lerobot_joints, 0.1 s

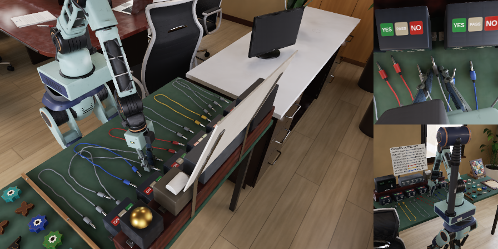R joints 10 43 -2 112 19 17 -41, 519 -81 23, 17 4 -98, 21 -98 0, 22. Torso joints 384. Base. Camera 1016 -535 833, -43 60 -67, 79 61 3
{"j1.pos": 10.1, "j2.pos": 42.7, "j3.pos": -2.0, "j4.pos": 111.8, "j5.pos": 18.8, "j6.pos": 17.3, "j7.pos": -41.1, "grip.pos": 16, "t1.pos": 383.6, "forward.pos": 0.0, "left.pos": 0.0, "turn_left.pos": 0.0}

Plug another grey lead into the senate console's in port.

{"j1.pos": 10.3, "j2.pos": 42.8, "j3.pos": -1.9, "j4.pos": 111.7, "j5.pos": 18.8, "j6.pos": 17.2, "j7.pos": -41.2, "grip.pos": 1, "t1.pos": 383.5, "forward.pos": 0.0, "left.pos": -0.1, "turn_left.pos": 0.0}
